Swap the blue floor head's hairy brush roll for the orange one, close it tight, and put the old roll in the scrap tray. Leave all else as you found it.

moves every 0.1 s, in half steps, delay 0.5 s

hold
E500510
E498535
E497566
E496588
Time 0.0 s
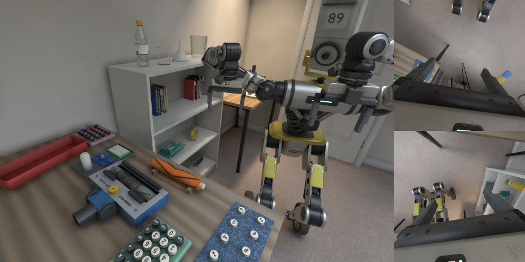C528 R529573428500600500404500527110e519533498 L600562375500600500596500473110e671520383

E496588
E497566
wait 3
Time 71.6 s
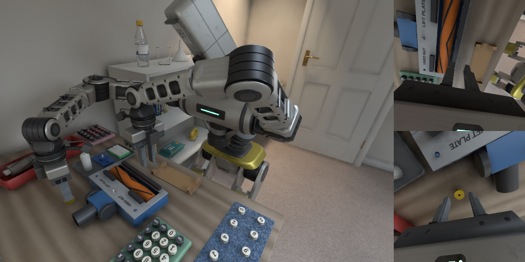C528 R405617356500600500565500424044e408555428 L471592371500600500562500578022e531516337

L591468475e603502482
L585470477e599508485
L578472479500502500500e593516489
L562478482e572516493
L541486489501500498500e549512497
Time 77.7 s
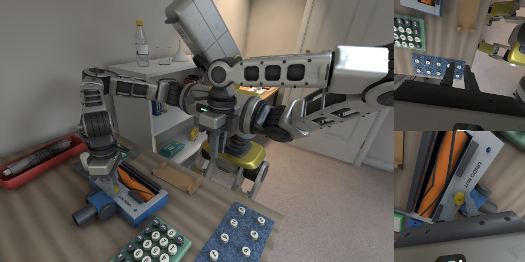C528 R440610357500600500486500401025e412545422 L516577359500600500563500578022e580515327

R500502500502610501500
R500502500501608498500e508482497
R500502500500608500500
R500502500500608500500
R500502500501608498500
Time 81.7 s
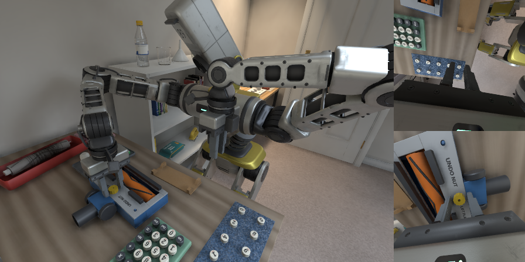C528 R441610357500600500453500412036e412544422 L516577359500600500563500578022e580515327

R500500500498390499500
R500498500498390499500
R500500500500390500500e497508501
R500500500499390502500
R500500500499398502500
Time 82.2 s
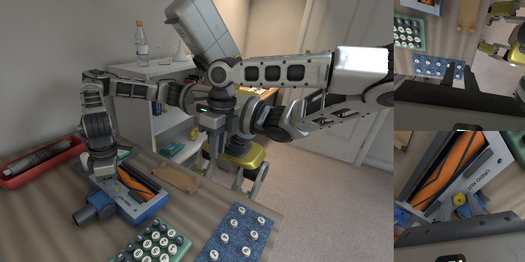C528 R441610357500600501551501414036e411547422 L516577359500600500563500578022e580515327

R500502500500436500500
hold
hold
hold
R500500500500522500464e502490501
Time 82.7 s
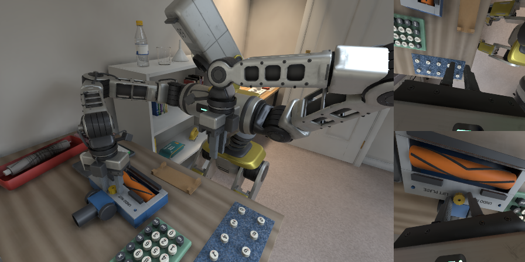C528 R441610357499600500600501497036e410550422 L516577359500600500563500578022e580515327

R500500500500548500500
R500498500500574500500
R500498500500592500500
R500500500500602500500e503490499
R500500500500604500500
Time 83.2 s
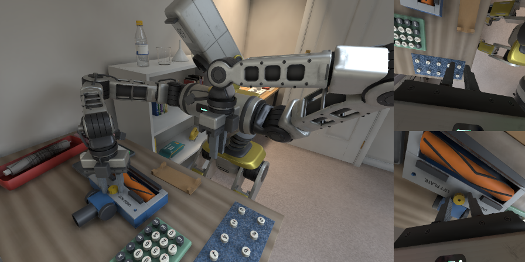C528 R440610357500600500600500501026e410550422 L516577359500600500563500578022e580515327

R500500500500604500500e504484500
R500498500500604500500
R500500500500604500500
R500500500500604500500
R500500500500604500500e503488499
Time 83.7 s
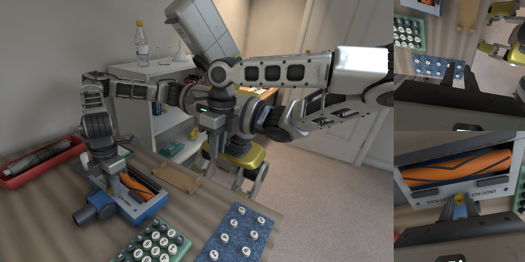C528 R440610357500600500560500420026e411548422 L516577359500600500563500578022e580515327

R500498500500604500500
R500500500500604500500e504486500
R500500500500602500500
R500500500500604500500
R500500500500604500500e504484500
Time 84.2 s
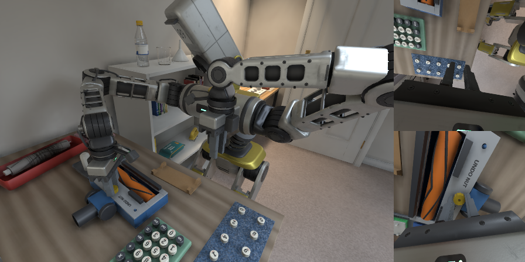C528 R440610357500600500477500403026e412545422 L516576359500600500563500578022e580515327

R500500500500604500500
R500500500500604500500
R500500500500604500500e506484500
R500500500500604500500
R500500500500604500500
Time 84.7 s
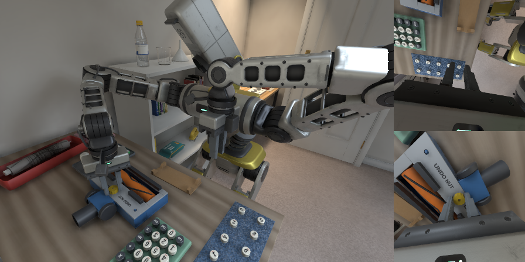C528 R440610357500600500407500464026e413542422 L516577359500600500563500578022e580515327

R500500500500604500500e507482499
R500500500500602500500
R500500500500602500500
R500500500500604500500e509480499
R500500500500604500500
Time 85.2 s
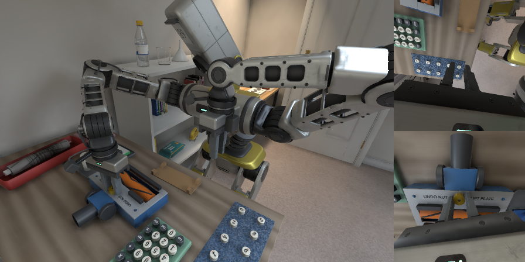C528 R440610357500600500418500557026e414538421 L516577359500600500563500578022e580515327

R500500500500604500500
R500500500500604500500e512480498
R500500500500604500500
R500500500500596500500e514478497
R500500500500560500500
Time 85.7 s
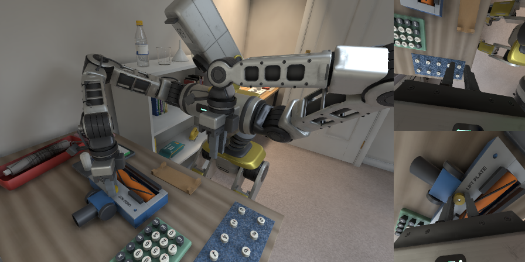C528 R440610357500600500500500600026e416533421 L516577359500600500563500578022e580515327

R500500500500522500500
hold
hold
R500500500500478500510
R500500500500452500500
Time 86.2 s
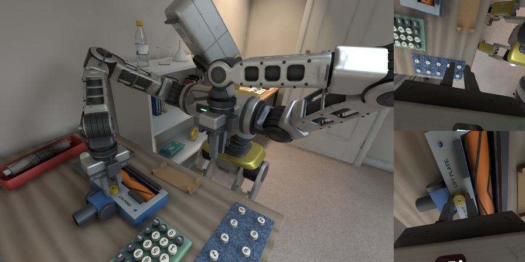C528 R440610357500600500575500566026e419528420 L516577359500600500563500578022e580515327

R500500500500426500500
R500498500498408499500e490516504
R500500500500398500500
R500500500500396500500
R500500500500396500500e490518502
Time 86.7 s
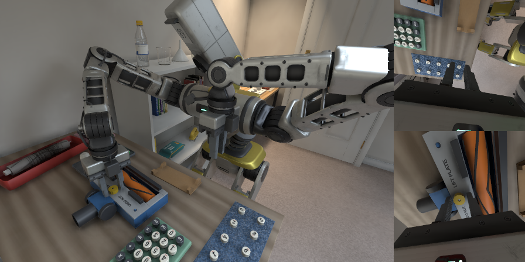C528 R441610357500600500558500582036e419530420 L516577359500600500563500578022e580515327

R500500500500396500500
R500500500500396500500
R498500499500398500500e493514501
R500500500500398500500
R500500500500396500500
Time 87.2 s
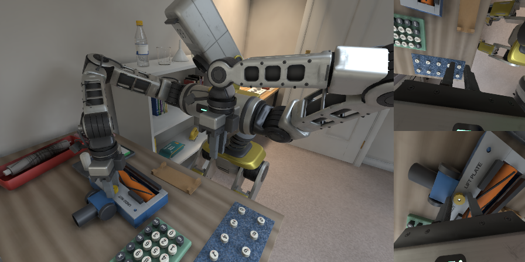C528 R440610357500600500467500594036e415535421 L516577359500600500563500578022e580515327

R500502500500396500500e496512500
R500500500500396500500
R500500500500396500500
R500500500500398500500e496512500
R500500500500398500500
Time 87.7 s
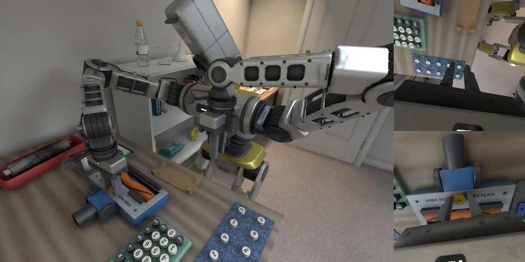C528 R440610357500600500403500526036e413540422 L516577359500600500563500578022e580515327

R500500500500396500500
R500500500498396499500e497508501
R500500500498396499500
R500500500499396502500
R500500500500396500500e498510499
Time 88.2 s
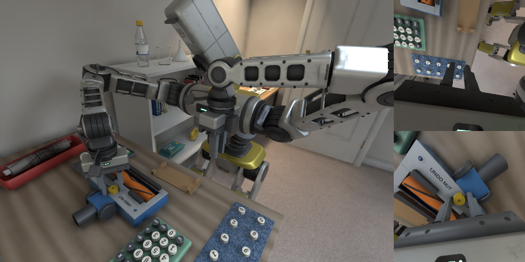C528 R441610357500600501424500435036e412543422 L516577359500600500563500578022e580515327

R500500500500396500500
R500500500500398500500
R500500500500396500500e498508499
R500500500500396500500
R500500500500396500500
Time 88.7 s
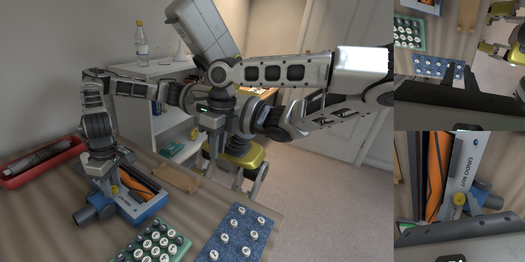C528 R441610357500600500501500400036e411546422 L516577359500600500563500578022e580515327

R500500500498396499500e497508501
R500500500498398499500
R500500500499404502500
R500502500500440500500e500502500
R500500500500478500500
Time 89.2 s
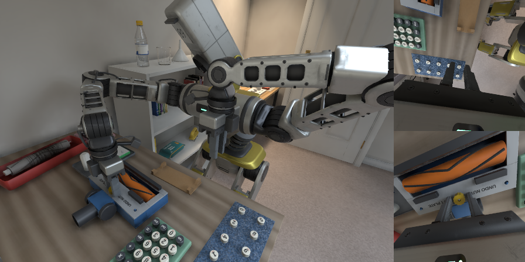C528 R441610357500600501583500445036e411549422 L516577359500600500563500578022e580515327

hold
hold
R500500500500522500464
R500500500500548500500
R500500500500574500500
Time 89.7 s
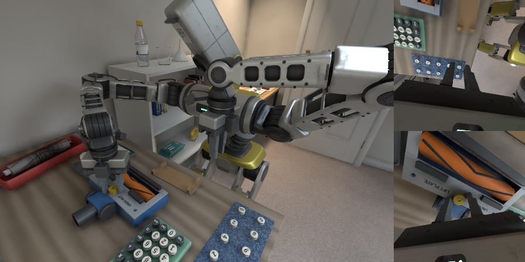C528 R440610357500600500600500507036e410550422 L516577359500600500563500578022e580515327

R500500500500594500500e503490499
R500500500500602500500
R500500500500604500500
R500500500500604500500e502490501
R500500500500604500500
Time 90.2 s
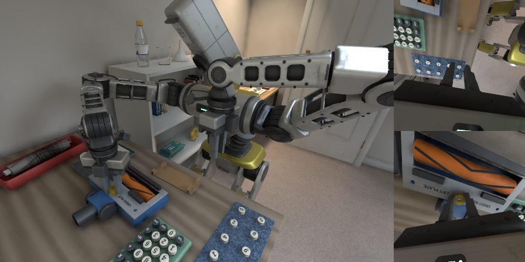C528 R440610357500600500597500475025e410550422 L516577359500600500563500578022e580515327

R500500500500604500500e504484500
R500500500500604500500
R500500500500604500500
R500500500500604500500e503490499
R500500500500604500500
